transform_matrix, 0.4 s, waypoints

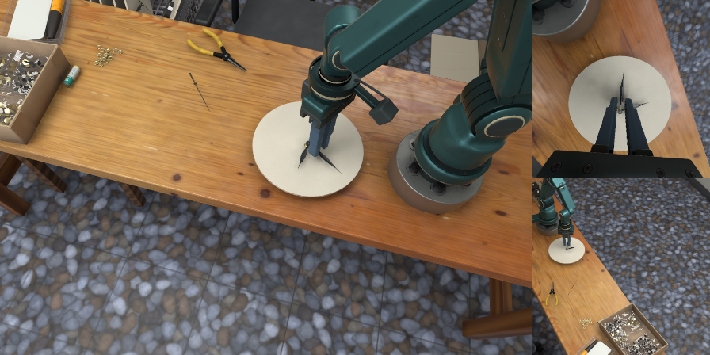R 206 20 765, -5 3 -100, 51 86 0, 12. Camera 229 371 1293, 8 -45 -89, -97 -25 4
matrix: -0.857 0.513 -0.045 0.206 0.512 0.858 0.029 0.020 0.054 0.002 -0.999 0.765; gripper: 0.012

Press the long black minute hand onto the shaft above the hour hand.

matrix: -0.859 0.512 0.002 0.224 0.512 0.859 0.002 0.009 -0.001 0.002 -1.000 0.766
